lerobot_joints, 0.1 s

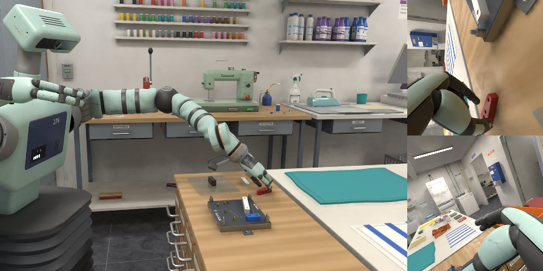R joints -10 71 75 144 -110 73 -99, 350 -309 331, 54 78 -30, 84 -54 10, 81, tips 13 -10 103, 18 89 104, 3 90 105. L joints 99 44 -94 73 64 -50 34, 724 151 23, 41 45 -79, -73 68 0, 16, tips 12 -19 104, 13 -59 105, 5 -37 63. Torso joints 190. Base. Camera 687 -917 411, -14 97 -22, 99 14 2
{"right_j1.pos": -9.8, "right_j2.pos": 70.6, "right_j3.pos": 75.1, "right_j4.pos": 143.9, "right_j5.pos": -110.0, "right_j6.pos": 73.3, "right_j7.pos": -99.1, "right_grip.pos": 100, "right_thumb_x.pos": 12.6, "right_thumb_y.pos": -10.3, "right_thumb_z.pos": 103.3, "right_index_x.pos": 17.8, "right_index_y.pos": 89.0, "right_index_z.pos": 104.3, "right_middle_x.pos": 3.4, "right_middle_y.pos": 89.6, "right_middle_z.pos": 105.3, "left_j1.pos": 99.0, "left_j2.pos": 44.2, "left_j3.pos": -94.4, "left_j4.pos": 73.0, "left_j5.pos": 63.9, "left_j6.pos": -50.0, "left_j7.pos": 33.8, "left_grip.pos": 20, "left_thumb_x.pos": 12.4, "left_thumb_y.pos": -19.3, "left_thumb_z.pos": 104.3, "left_index_x.pos": 12.7, "left_index_y.pos": -59.1, "left_index_z.pos": 105.2, "left_middle_x.pos": 5.4, "left_middle_y.pos": -36.6, "left_middle_z.pos": 62.5, "t1.pos": 190.2, "forward.pos": 0.0, "left.pos": 0.0, "turn_left.pos": 0.0}

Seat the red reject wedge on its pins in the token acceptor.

{"right_j1.pos": -9.7, "right_j2.pos": 70.7, "right_j3.pos": 75.3, "right_j4.pos": 143.9, "right_j5.pos": -109.9, "right_j6.pos": 73.4, "right_j7.pos": -99.1, "right_grip.pos": 100, "right_thumb_x.pos": 12.6, "right_thumb_y.pos": -10.3, "right_thumb_z.pos": 103.3, "right_index_x.pos": 17.8, "right_index_y.pos": 89.0, "right_index_z.pos": 104.3, "right_middle_x.pos": 3.4, "right_middle_y.pos": 89.6, "right_middle_z.pos": 105.3, "left_j1.pos": 98.8, "left_j2.pos": 43.7, "left_j3.pos": -95.6, "left_j4.pos": 72.8, "left_j5.pos": 62.7, "left_j6.pos": -49.0, "left_j7.pos": 35.0, "left_grip.pos": 17, "left_thumb_x.pos": 12.4, "left_thumb_y.pos": -20.6, "left_thumb_z.pos": 104.3, "left_index_x.pos": 12.7, "left_index_y.pos": -57.8, "left_index_z.pos": 105.2, "left_middle_x.pos": 5.4, "left_middle_y.pos": -36.6, "left_middle_z.pos": 62.1, "t1.pos": 189.7, "forward.pos": 0.1, "left.pos": -0.2, "turn_left.pos": 0.0}
